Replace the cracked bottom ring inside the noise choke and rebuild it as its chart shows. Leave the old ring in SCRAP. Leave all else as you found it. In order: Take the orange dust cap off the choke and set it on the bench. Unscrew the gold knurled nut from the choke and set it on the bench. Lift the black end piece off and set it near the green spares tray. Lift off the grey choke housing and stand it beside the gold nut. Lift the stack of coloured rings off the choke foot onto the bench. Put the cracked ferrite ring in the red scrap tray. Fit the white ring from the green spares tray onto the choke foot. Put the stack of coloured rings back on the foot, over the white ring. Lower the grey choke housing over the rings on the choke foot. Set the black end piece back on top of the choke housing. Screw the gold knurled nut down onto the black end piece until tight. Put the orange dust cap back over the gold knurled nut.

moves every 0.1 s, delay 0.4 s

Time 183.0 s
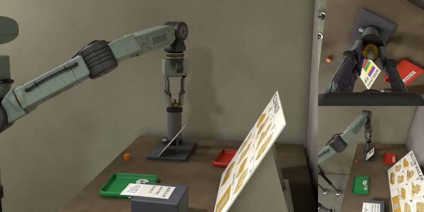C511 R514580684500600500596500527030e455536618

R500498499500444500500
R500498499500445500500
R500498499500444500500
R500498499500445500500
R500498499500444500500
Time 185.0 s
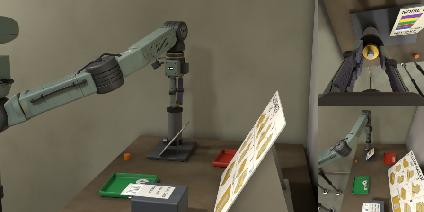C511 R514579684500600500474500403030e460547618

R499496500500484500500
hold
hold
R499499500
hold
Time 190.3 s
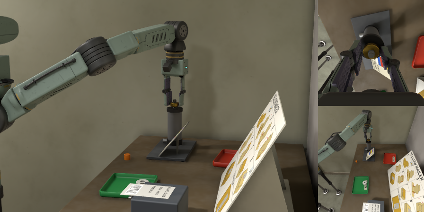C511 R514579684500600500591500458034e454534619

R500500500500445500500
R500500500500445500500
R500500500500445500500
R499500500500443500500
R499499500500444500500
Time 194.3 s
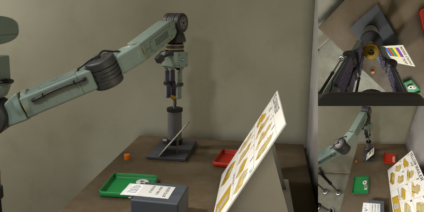C511 R514572684500600499564500423029e459545621

R492498498500503500500
R482498495500506500500
R472503491501510500500
R464513489501514500500
R464526489500514501500
R467537491500512501500e499511464
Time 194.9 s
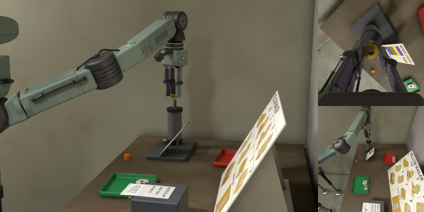C511 R513571684500600499562500422029e459544621

R471542492500511501500e496506468
R472544491500510501500e497509471
R472545491501510501500e498514473
R473544492501510501500
R478539494500508501500
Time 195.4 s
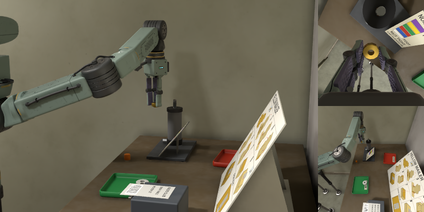C511 R496581679501600500544499410030e459548601

R485534496500506501500
R492530498
R497525499
R500517500
R500511500
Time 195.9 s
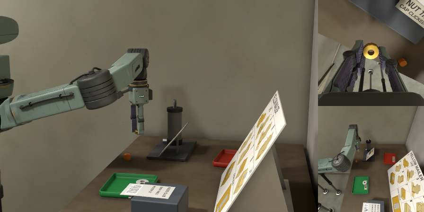C511 R482604674501600500527500404030e457554588

R500505500
R500502500500500500517
hold
hold
hold
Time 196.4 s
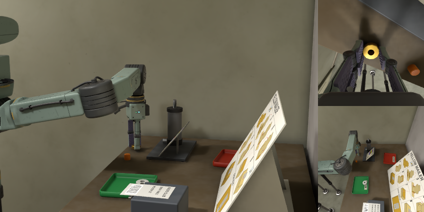C511 R480616674500600500525500403029e458560586

hold
hold
hold
hold
R500492500
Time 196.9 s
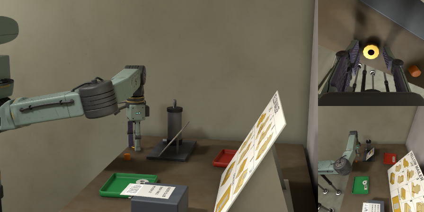C511 R480616674500600500525500403047e458560586

R501482500
R506471502
R512463504500501500527
R520461506
R528462508
R531462509
R532463509
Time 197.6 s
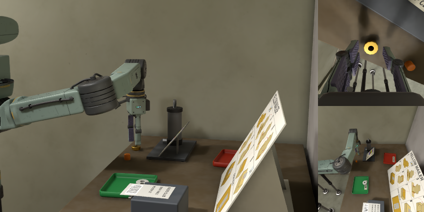C511 R481609674500600500525500403047e458557587

R533464510500501499500
R534465510
R533468510500501499500
R531472509
R525480507
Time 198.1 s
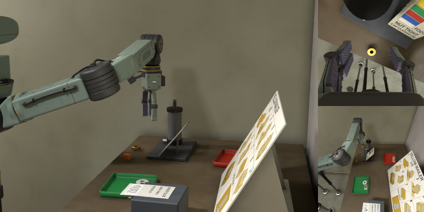C511 R495588678500600500524500403074e458548598

R518487505
R510494503
hold
hold
hold
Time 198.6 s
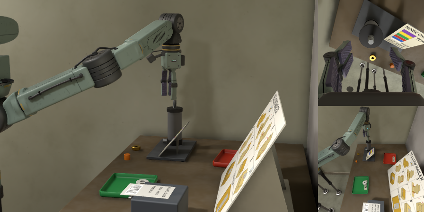C511 R512572683499600501522501403074e458542617

R501509500500501500500
R502518500
R502525499
R500525499
R500523499
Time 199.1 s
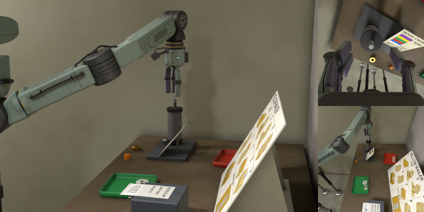C511 R514570684500600500522500403074e457541621

R500519500
R500511500
hold
hold
R500500500499500500474
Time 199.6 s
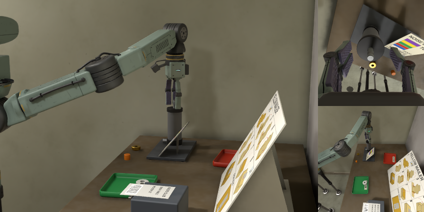C511 R514582684500600500522500402074e460547616

hold
R500500500500500500500
hold
hold
hold
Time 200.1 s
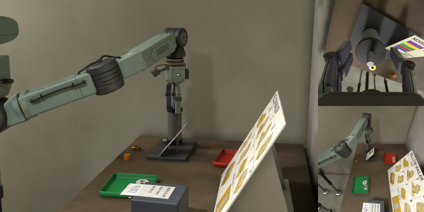C511 R514585684500600500522499402072e460548616

hold
R501500500500500500494
hold
hold
hold
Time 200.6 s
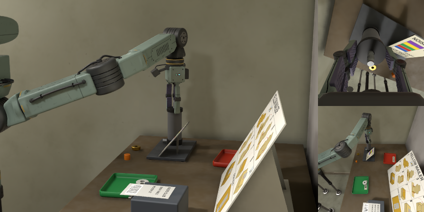C511 R514585684500600500522500402053e460548616

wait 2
R500496499
R500491499
R501485500
R501481500
R500480499
R500481499
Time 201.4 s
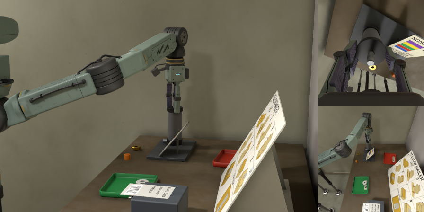C511 R514584684500600500522500402052e460548616

R500482500
R500484500
R500491500
hold
hold
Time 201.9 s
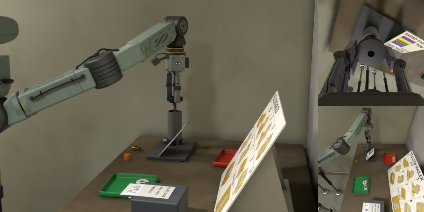C511 R515574684500600500522500402052e458544619

hold
R500500500
R499498496
R496495488500501500500
R492493477500503500500
R488492465500503500500
R485497457500504501500
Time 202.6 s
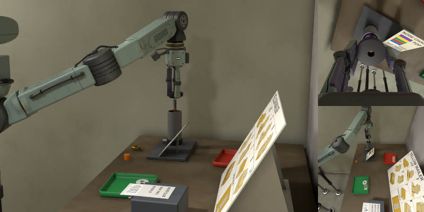C511 R515571684500600500522500402052e457542621

R483506454500504501500
R484517456500504501500
R486527459500504501500
R487534462500504501500
R488535464500503501500
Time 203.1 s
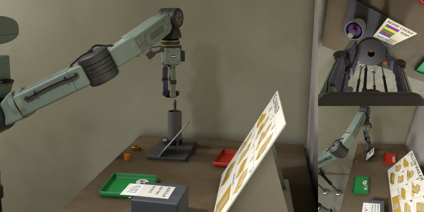C511 R510568669501600500517500401052e456540604

R487535464500503501500
R487536464500503501500
R487537464500503501500
R487536464500503501500
R489534468500503500500
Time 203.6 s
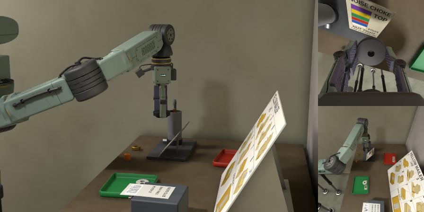C511 R502583647501600500510500401052e450547577

R491532475500503500500
R494530484
R498527493
R500521499
R500514500
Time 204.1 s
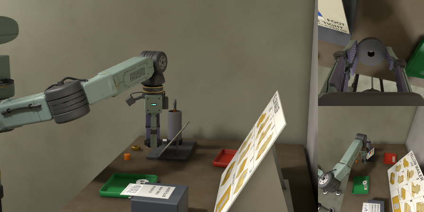C511 R495602628500600500504500400052e441558558

R500507500
R500503500
R500502500500500500518
hold
hold
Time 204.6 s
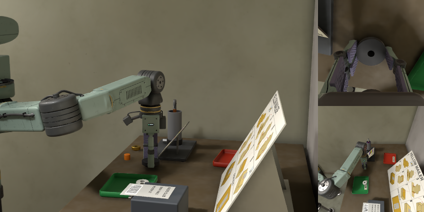C511 R493615624500600500503500400052e438564553

hold
hold
hold
hold
hold
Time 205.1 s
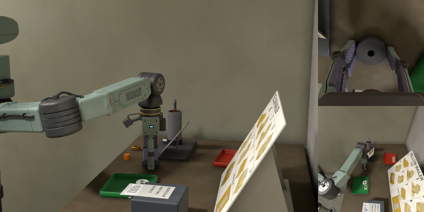C511 R493616624500600500503500400063e438565553

R500491500
R501481501
R502470507
R505463515500499500497
R509461525499497500500
R511463532499497500500
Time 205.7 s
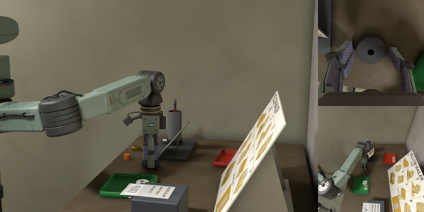C511 R493614624500600500503500400070e438564553

R512465535500497500500
R512465535500497500500
R513464536500497500500
R513466536500497500500
R513469538500496499500
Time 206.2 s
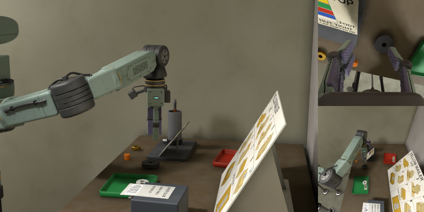C511 R497594636500600499506499400067e444554563

R513473539500496499500
R515479543500496500500
R516486545500496500500
R516493546500496499500
R515498543500496499500
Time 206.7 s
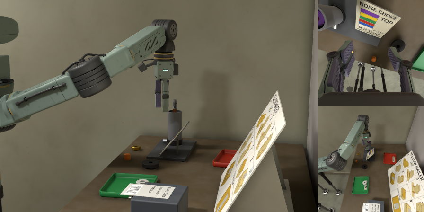C511 R505576656500600500513500401067e453544585

R512500534500497499500
R509501523501498499500
R505501510
R502501503
R501500500500500499500
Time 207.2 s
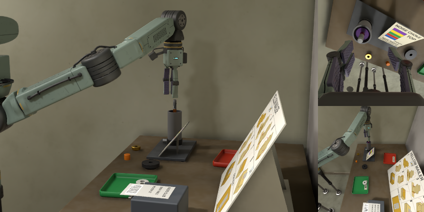C511 R513570679499600499520500402067e457541614

R500500500
R500501500
R500508500
R500516500
R500523499
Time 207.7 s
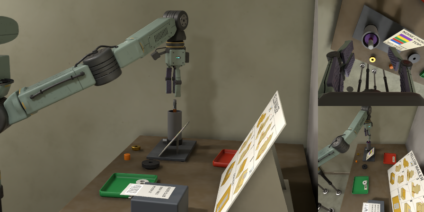C511 R514570684500600500522500402067e457542622

R500526500500499500500
R501526500
R501524500
R500523500
R500523500
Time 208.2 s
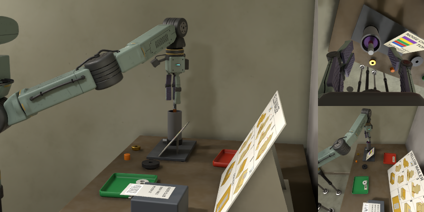C511 R514578684500600500522500402067e459544619

R500521500
R500517500
R500509500
hold
R500500500
